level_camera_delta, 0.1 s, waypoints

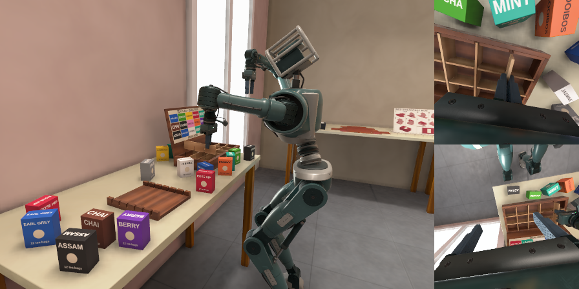R 191 5 1462, 0 100 0, -36 0 -93, 110. L -43 291 1251, -5 100 2, -43 0 -90, 4. Base. Camera 405, 0 22 98, 100 -2 0

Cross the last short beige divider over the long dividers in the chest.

R500500500 L502513497502500504496 B500500500
